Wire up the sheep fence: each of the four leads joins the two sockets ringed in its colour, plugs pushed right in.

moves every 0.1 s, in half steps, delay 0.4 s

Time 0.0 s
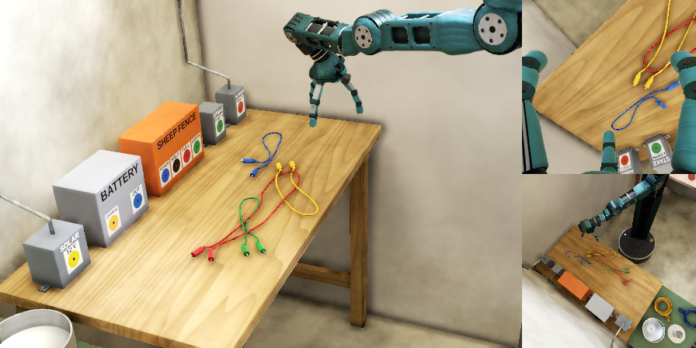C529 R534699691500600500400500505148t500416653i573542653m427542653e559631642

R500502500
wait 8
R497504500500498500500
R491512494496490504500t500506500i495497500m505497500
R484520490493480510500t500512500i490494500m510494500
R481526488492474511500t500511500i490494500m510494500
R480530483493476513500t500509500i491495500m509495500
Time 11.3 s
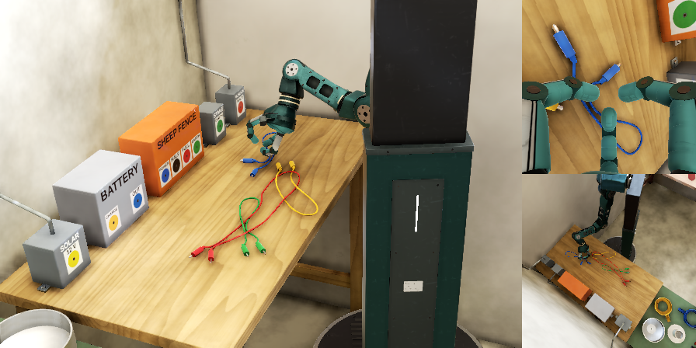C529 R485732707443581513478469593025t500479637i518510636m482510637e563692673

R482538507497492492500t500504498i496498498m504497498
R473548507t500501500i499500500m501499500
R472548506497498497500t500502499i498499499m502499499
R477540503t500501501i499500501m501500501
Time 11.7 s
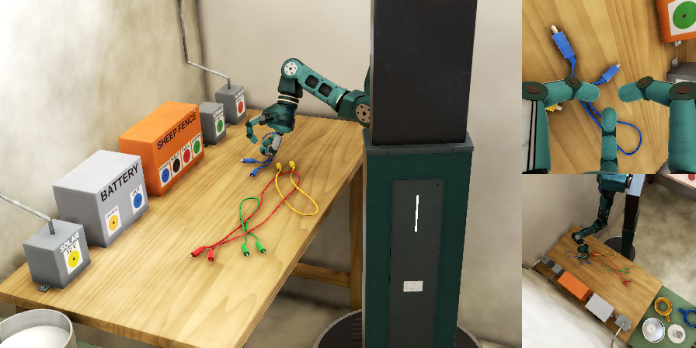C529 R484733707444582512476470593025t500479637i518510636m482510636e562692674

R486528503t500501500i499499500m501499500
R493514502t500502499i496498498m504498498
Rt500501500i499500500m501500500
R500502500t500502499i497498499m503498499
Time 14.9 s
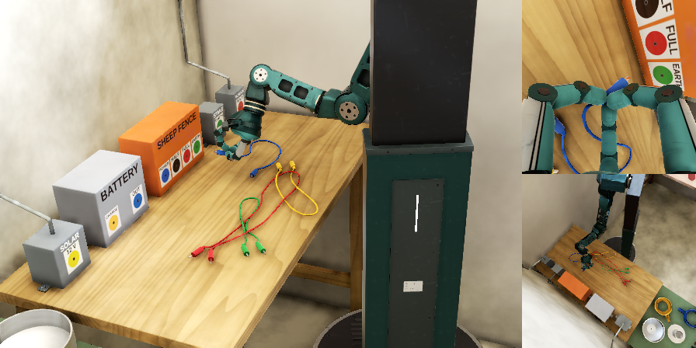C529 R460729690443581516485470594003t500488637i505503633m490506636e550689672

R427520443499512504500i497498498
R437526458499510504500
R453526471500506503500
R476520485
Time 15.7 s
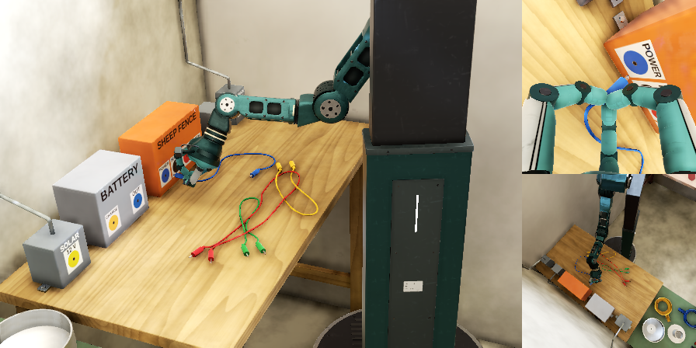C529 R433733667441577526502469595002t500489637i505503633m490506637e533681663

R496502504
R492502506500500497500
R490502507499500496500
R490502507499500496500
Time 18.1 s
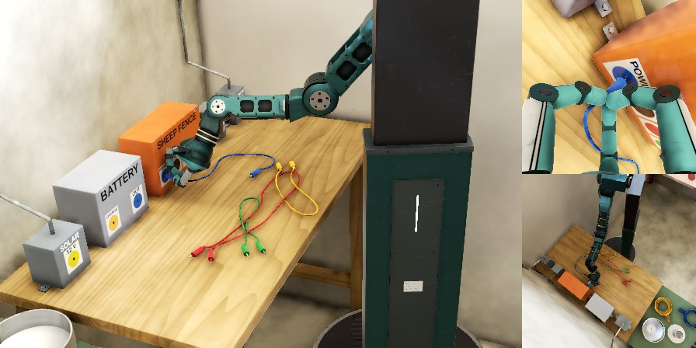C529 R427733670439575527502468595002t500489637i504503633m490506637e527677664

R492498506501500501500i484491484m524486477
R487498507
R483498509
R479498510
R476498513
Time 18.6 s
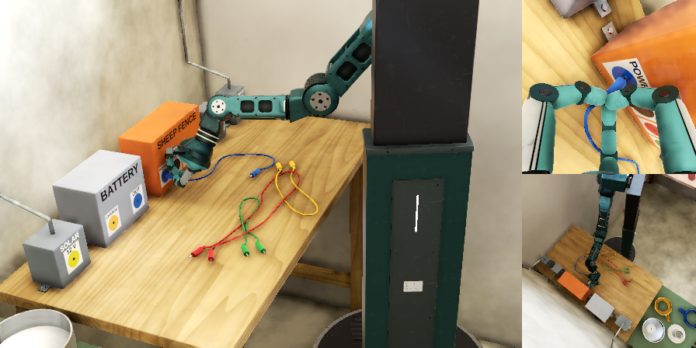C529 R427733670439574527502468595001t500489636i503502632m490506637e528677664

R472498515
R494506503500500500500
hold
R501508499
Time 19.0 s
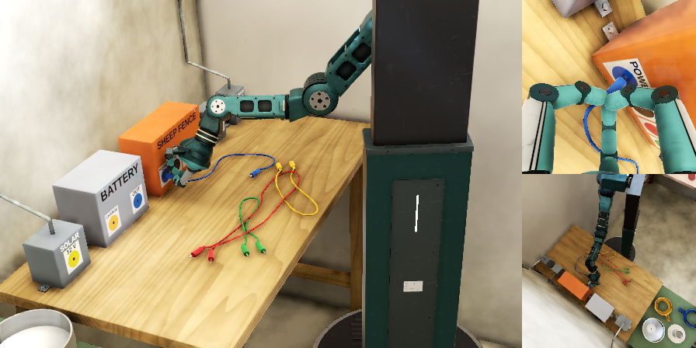C529 R427733670439575527502468595001t500489636i503502632m490506637e527676664

Rt500519485
hold
Ri484491484
R500504500t500518486i485491486m523487478
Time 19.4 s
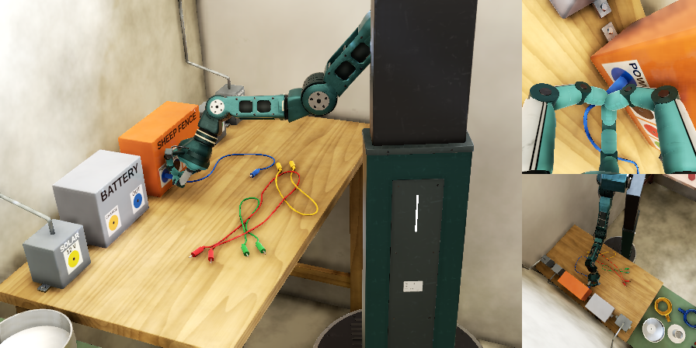C529 R427734670439575527502468595000t500489637i503502632m490506637e527677664

R503508500500500497500t500511491i492496493m515491486
R504510499499500496500t500502497i503502500m504498495
Rt500495500i510506504m496502499
Rt500494500m495503499
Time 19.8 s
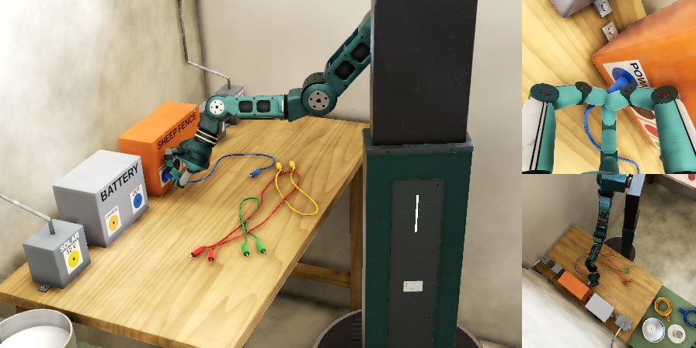C529 R427734670439575527502468595000t500489637i503502633m490506638e527676664

R504508499t500494500i509505504
Rt500496500i508505504
Rt500497500i508504504
R499502501t500494500i511506504m497502500
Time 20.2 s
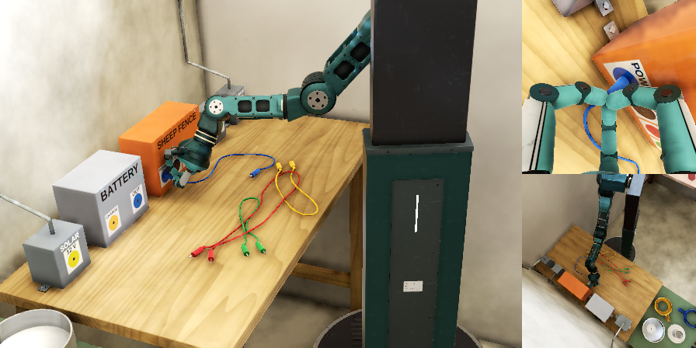C529 R427734670440576526501468595005t500488636i507504633m489506636e527676664

R504494499t500496500i512507504m496502500
R520480494i508505502
R547458490494502497500i500500499
R565450494487506496500i497498499
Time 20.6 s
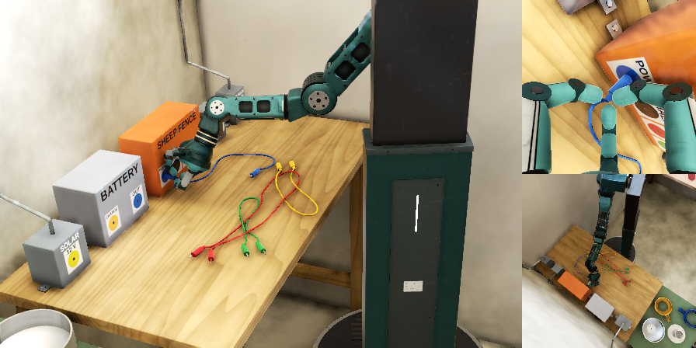C529 R428735670441576526501468595016t500482636i513507634m486508636e527676664

R569464509479510493500i496498499
R565484525472510489500
R558498535469512486500
R554504536467512485500
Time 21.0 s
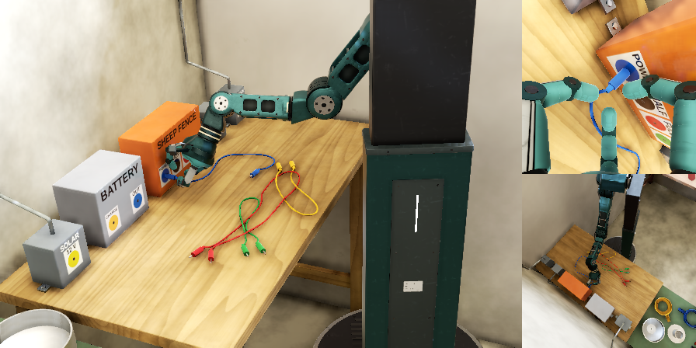C529 R434728668442577525502471596028t500478636i522512637m482510636e535682664

R553508535467512485500
R551512536469512486500
R550516538469512486500
R549516539469512486500
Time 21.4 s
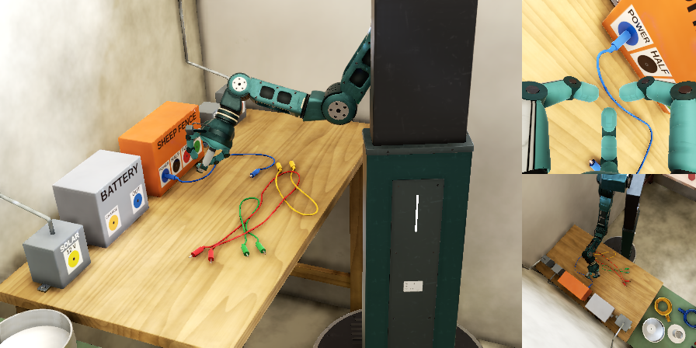C529 R446725672448584514507487599026t500478636i519511636m482510636e541685667

R549514539470512488500
R549512536470512488500
R551510536469514486500
R554508536469514486500
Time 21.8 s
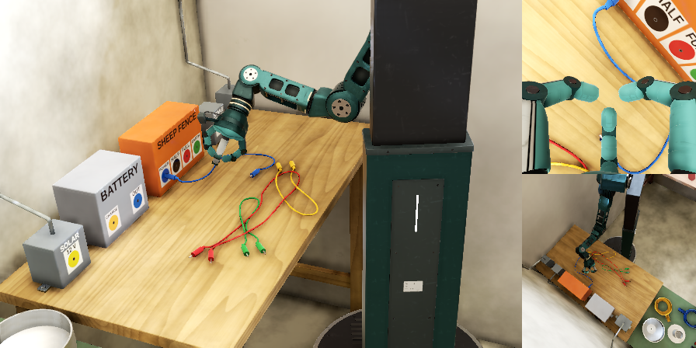C529 R457727679458591498515510598026t500478636i519511636m482510636e545686673

R554510536470512488500
R554512536470512488500
R554512536469512486500
R551510533470512488500
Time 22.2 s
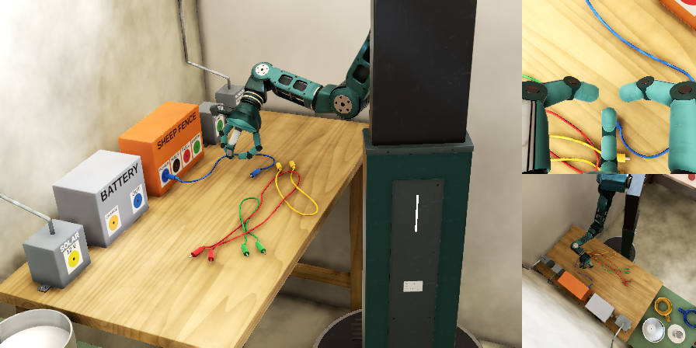C529 R468729687465592481526529592026t500478636i519511636m482510636e549687679

R541510529476510490500
R529508519484508493500
R516506510493504496500
hold
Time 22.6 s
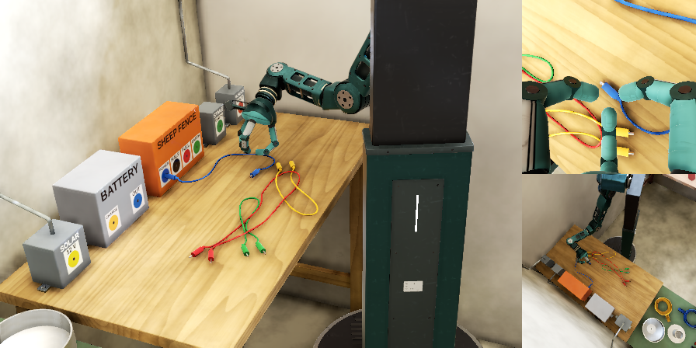C529 R481731694471587460539548578026t500478636i519511636m482510636e553686686

hold
hold
hold
R490522490
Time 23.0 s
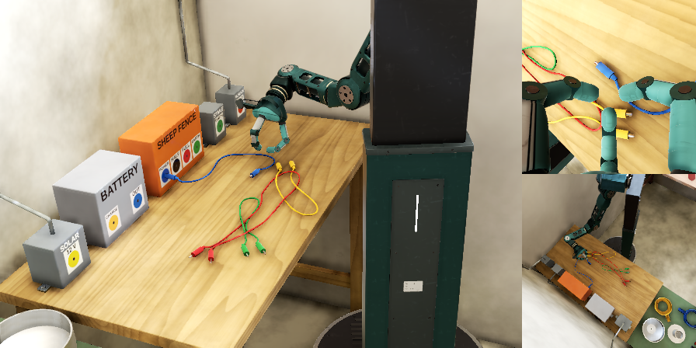C529 R487732698473584453545554571026t500478636i519511636m482510636e554685688

R481542479500498503500t500502499i497498498m503498498
R480550472t500502500i498499500m502499500
R483548475t500499500i500500501m500500501
R488540480t500501499i498499499m502499499
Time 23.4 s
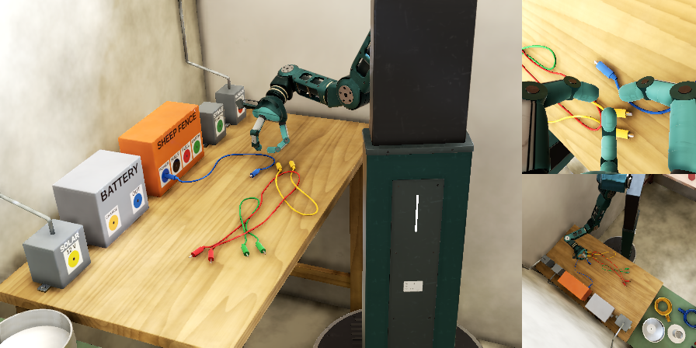C529 R486733697473584453545554571026t500478636i519511636m482510636e553685688

R493528487t500501500i499499500m501499500
R497516494t500501500i498499499
Rt500503499i496498498m504498498
Rt500501501i499499501m501500501
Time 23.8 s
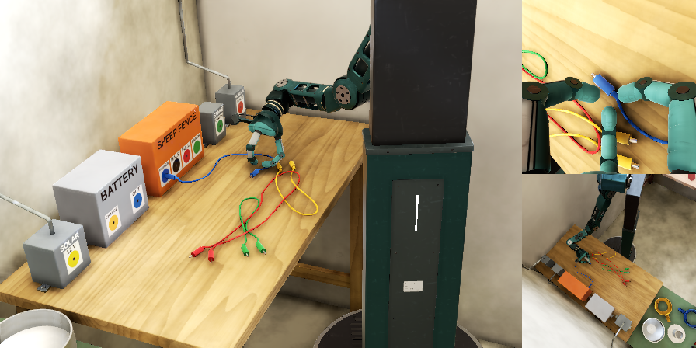C529 R482743692472584453543555572023t500479636i517510636m483510636e551685687

Rt500501500i499500500m501499500
Rt500502500i497498499m503498499
Rt500502501i499499501m501499501
Rt500504501i497498501m503498501
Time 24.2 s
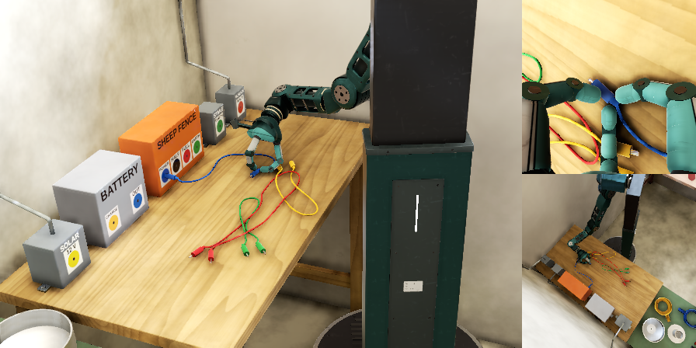C529 R482744691472584453543554572017t500481635i514508635m486508635e550684687

Rt500504501i497498501m503498501
Rt500505500i496498500m504498500
Rt500502500i498499500m502499500
Rt500501498i497498497m503498497
Rt500501498i495497496m505497495
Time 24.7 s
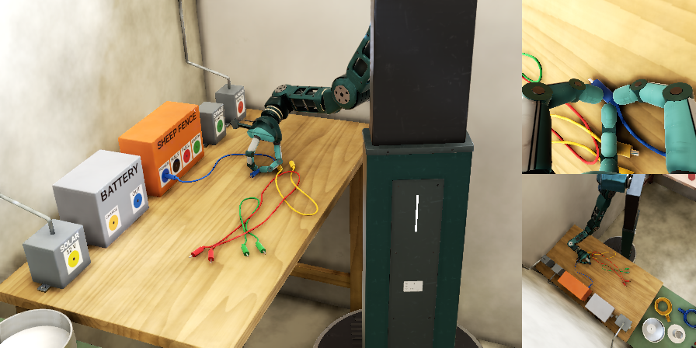C529 R482744691472584453543555572013t500484636i512507636m488507636e550684687

R499504499t500503498i494497496m506496496
Rt500504499i494496496m507496496
Ri493496495m507496495
Rt500503499i492496494m508496494
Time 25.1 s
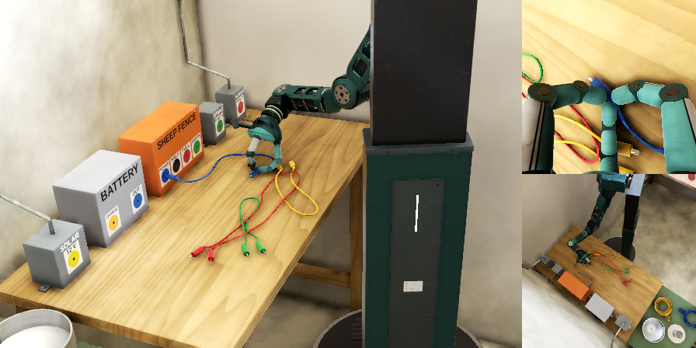C529 R482744691472584453543555572008t500487636i511506637m489506637e551684687

R500500500i491495493m508495493
R499492501t500502500
R494478500499502499500
R483450500497506500500m509495494
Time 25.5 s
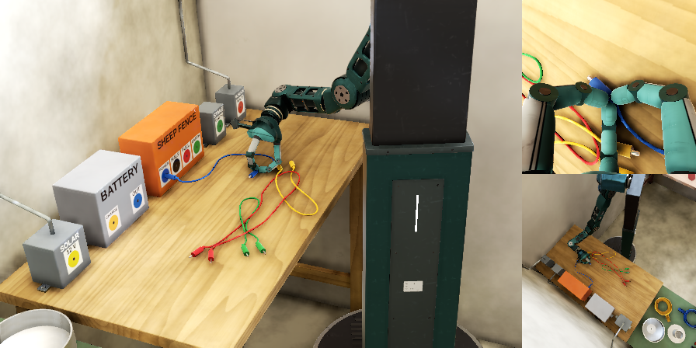C529 R482744691472584453543555572005t500490634i511506637m490506637e550684687

R469426500494512500500i491495494
R452422501490522499500t500501500
R441430501486528497500
R434438499484530499500i490494493
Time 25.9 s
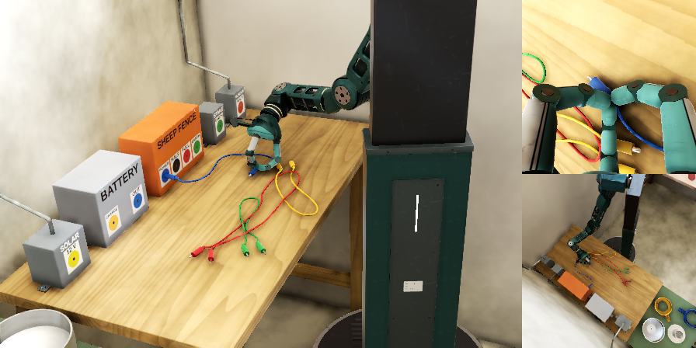C529 R481741691472584453544555571003t500493633i510506637m490506637e551685686

R431442499486532500500m509495493
R432444501484532499500
R434444499484530499500t500501500m510494493
R441450501487526499500
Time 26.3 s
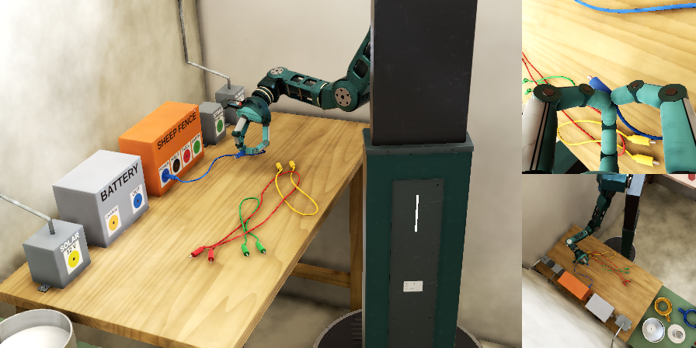C529 R470725691465580452556559558003t500494633i510506637m491505637e549685686

R451462502491520497500
R470482502496512499500
hold
hold
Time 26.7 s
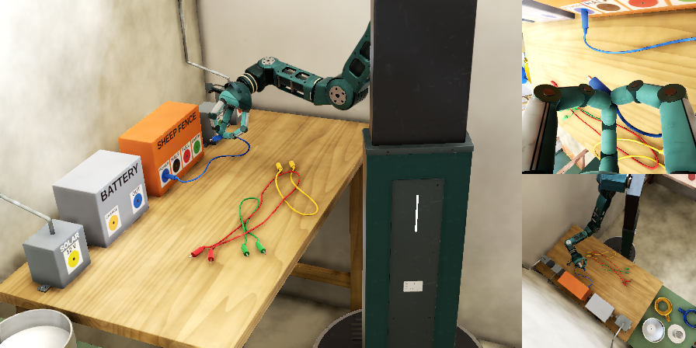C529 R458714691457576452566563540002t500494633i510506637m491505637e546683685

hold
hold
B495500498
R500502500 B487500494
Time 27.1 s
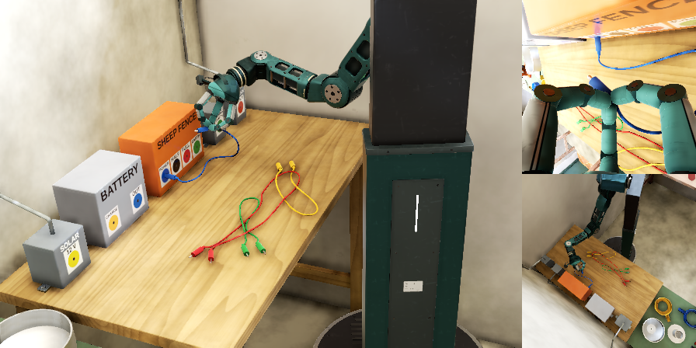C529 R450708691453575453571564531002t500494633i510506638m491505638e543682685

B477500489
B468500485
B459501481
B451501476
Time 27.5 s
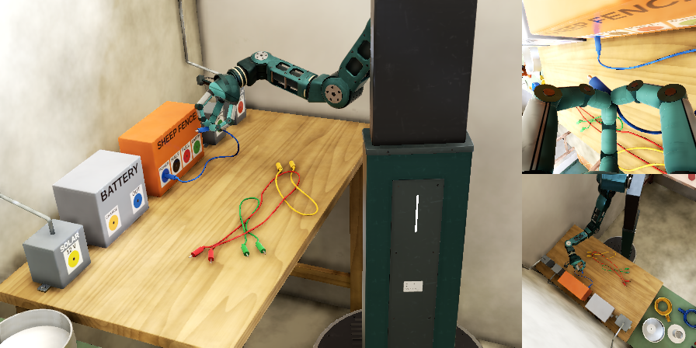C529 R451708691453575453570564531002t500494633i510506638m491505638e544682685

R500502500 B444501474
B439502473
B434502470
B431502469
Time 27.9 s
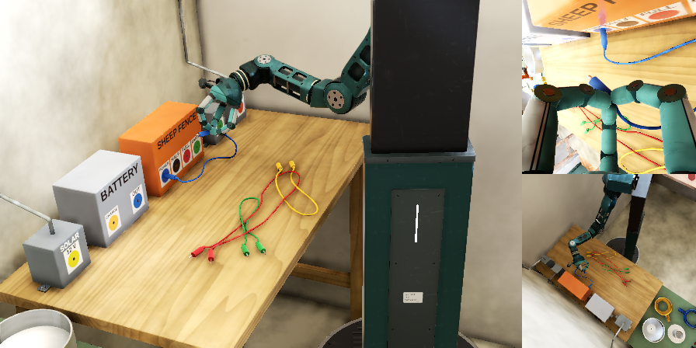C529 R453708682451575455572564528002t500494633i510506638m491505638e545682669

B429502469
B428502467
R500502500 B429502468
B431502469
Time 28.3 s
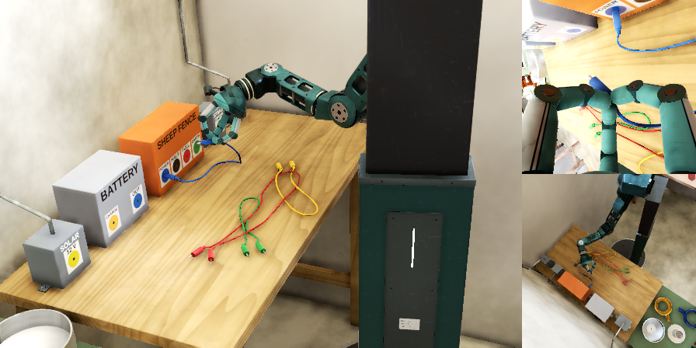C529 R454708669448575459574564522002t500494633i510506638m491505638e546682651

B435502470
B439502472
B445502475
B451501479
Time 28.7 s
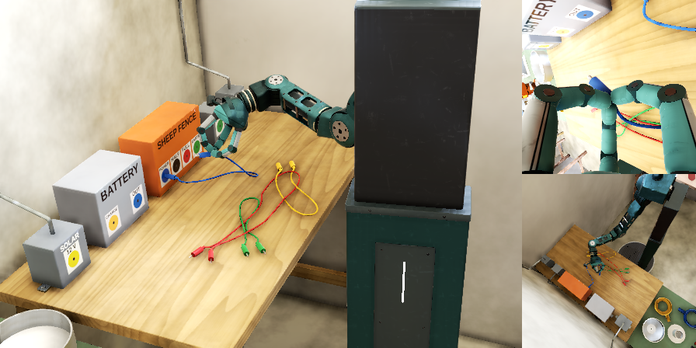C529 R455708650444575464575564516002t500494633i510506638m491505638e544682624

B459501483
R499502501 B467501486
B476501489
B486500495
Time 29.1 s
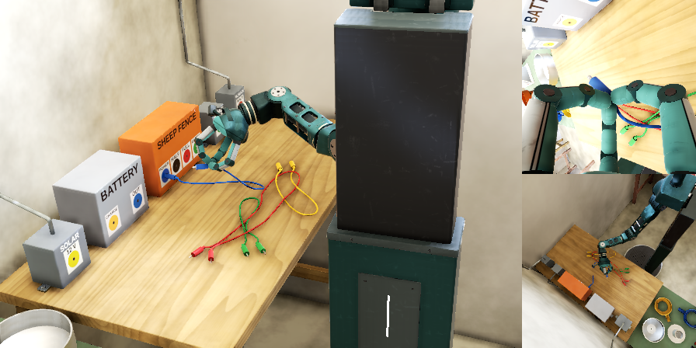C529 R454708633441575470577564508002t500494633i510506638m491505638e540682597

hold
hold
hold
hold
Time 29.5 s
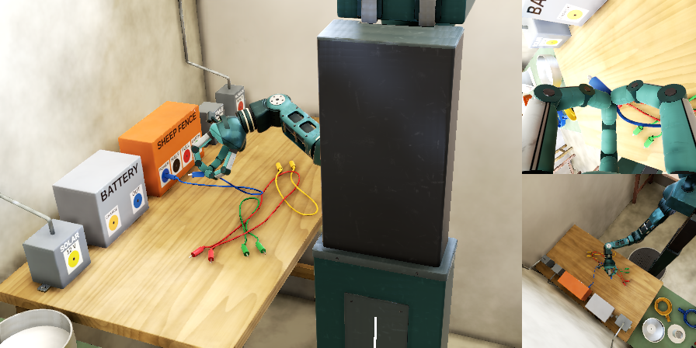C529 R453708625440575472577564506002t500494633i510506638m491505638e538682587

hold
hold
hold
hold
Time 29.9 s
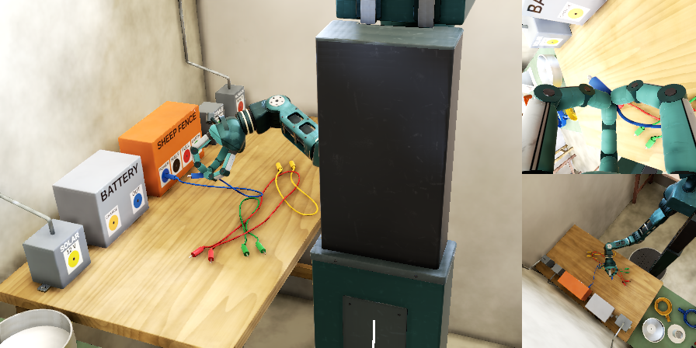C529 R453708625440575472577564505002t500494633i510506638m491505638e538682587

hold
R500508500
R500520500e500518500
R500536500e500536500
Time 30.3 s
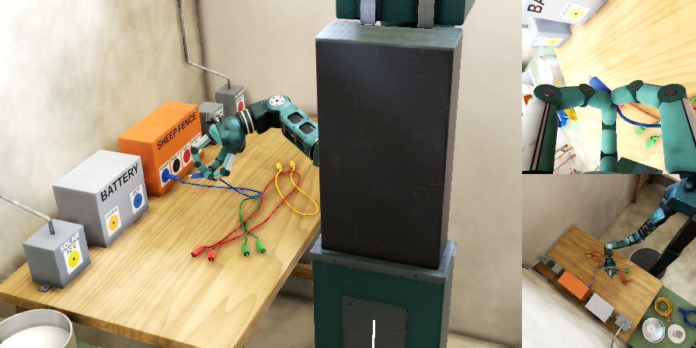C529 R453708625440575472577564505002t500494633i510506638m491505638e538682587

R500552500e500546500
R500556500e500544500
R500552500e500542500
R500544500e500542500
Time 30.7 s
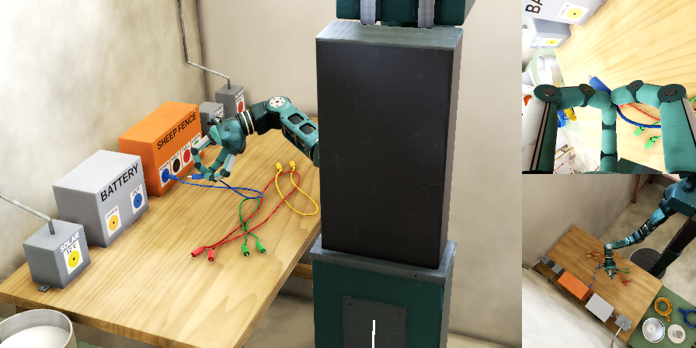C529 R453710625440575472577564505002t500494633i510506638m491505638e538683587

R500542500e500542500
R500542500e500542500
R500540500e500542500
R500530500e499540501
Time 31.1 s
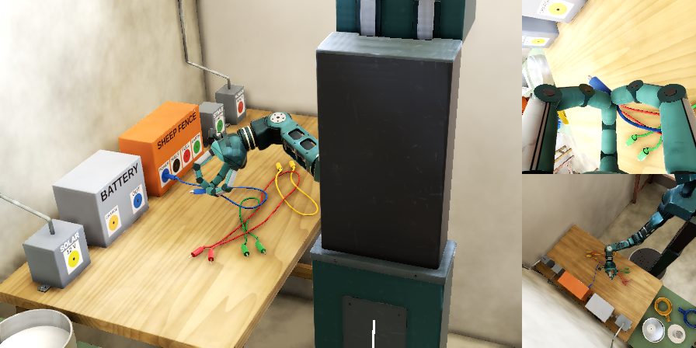C529 R453721625440575472577564505002t500494633i510506638m491505638e538693587

Re499524501
hold
hold
hold
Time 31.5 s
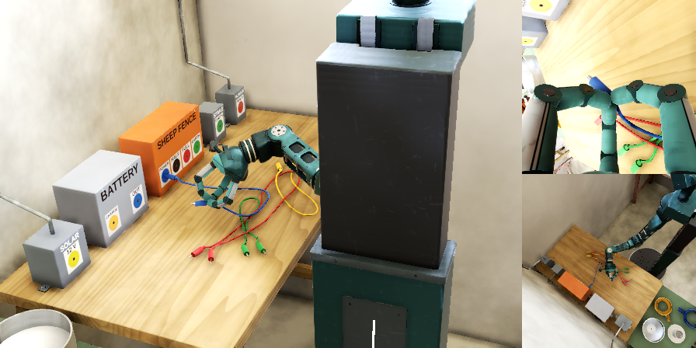C529 R453729625440575472577564505002t500494633i510506638m491505638e538702587

hold
R487496504497508500500
R470488507493518502500
R453486510490526502500
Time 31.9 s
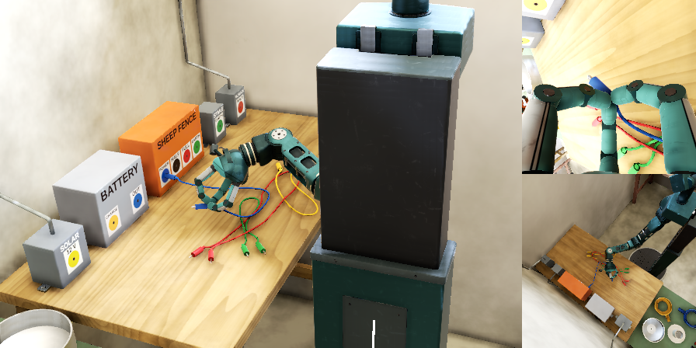C529 R453730625440575472577564505002t500494633i510506638m491505638e538705587

R444492512487532502500
R441498515486534500500
R442506513486534500500
R442504513486536500500
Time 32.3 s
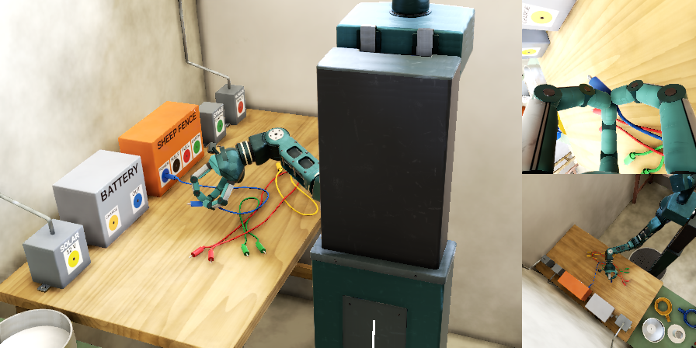C529 R449729626437574475577564497002t500494633i510506638m491505638e537705587

R444502512487536502500
R439506514489534503500
R437518514487534502500
R444528512489530500500
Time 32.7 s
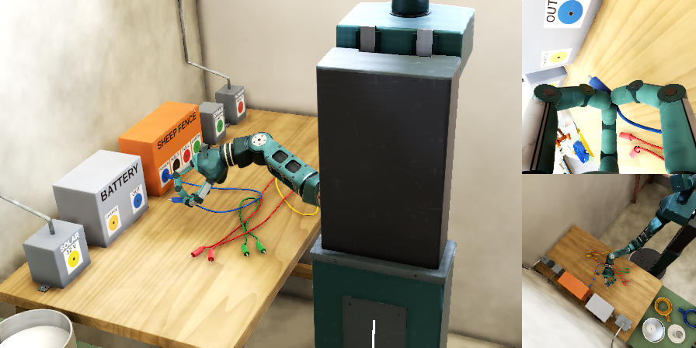C529 R436728629432572483573562472002t500494633i510506638m491505638e533704585

R455532509493522499500
R475524506496512499500
hold
hold
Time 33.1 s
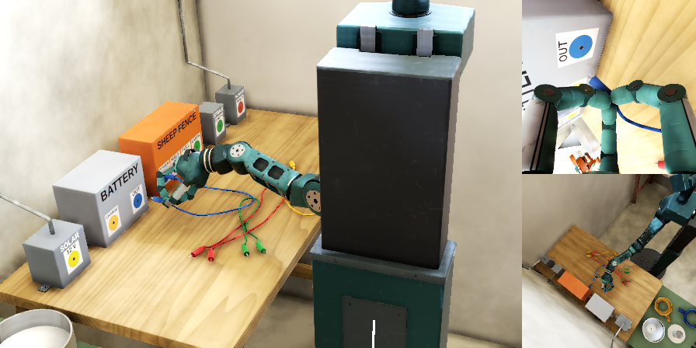C529 R423730632429570493563559449002t500494633i510506638m491505638e526701584

hold
hold
R497504506501502499500
R494504509
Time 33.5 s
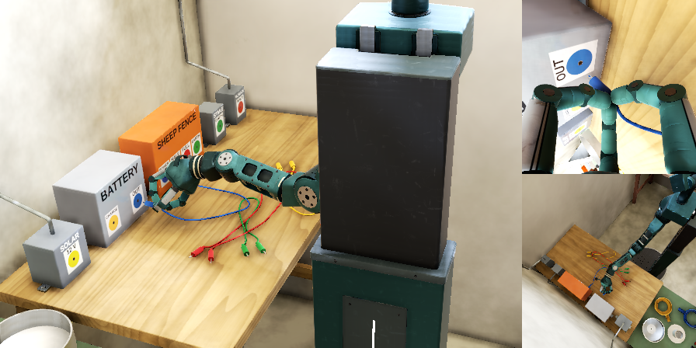C529 R419733633429570496559557443002t500494633i510506638m491505638e521698584

R493502510
R493504510499500499500
R494502511
R493502510500500497500
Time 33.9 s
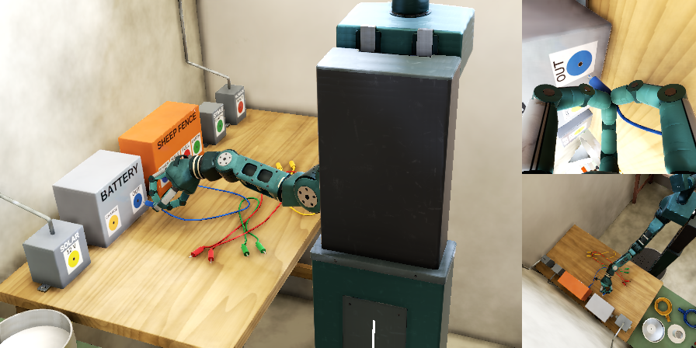C529 R418733634429570497559557442002t500494633i510506638m491505638e521698584

R490504507
R489504506500500500500
R490502504501502504500
R492502503503502506500
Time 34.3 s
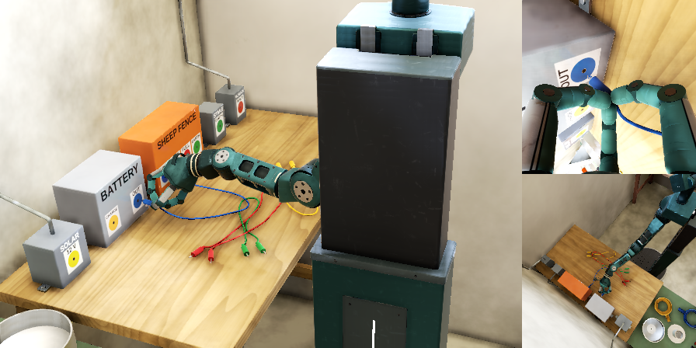C529 R417733636429571497559556442002t500494633i510506638m491505638e519696586

R492502503504504507500
R490500504504504507500
R487498507
R485498510
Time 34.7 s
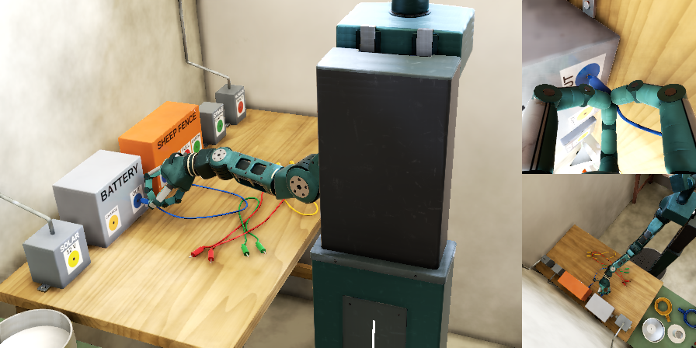C529 R415733637429570498558557442002t500494633i510506638m491505638e517694587

R480498512t500501500
R478498512
R475494514
R476492516500502503500i488493492
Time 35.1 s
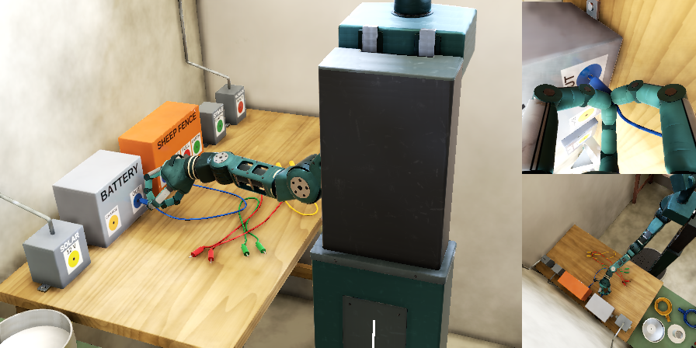C529 R414734637427568500555560442003t500494633i510506637m490506638e517694586

hold
Rt500503498i493496495
hold
hold
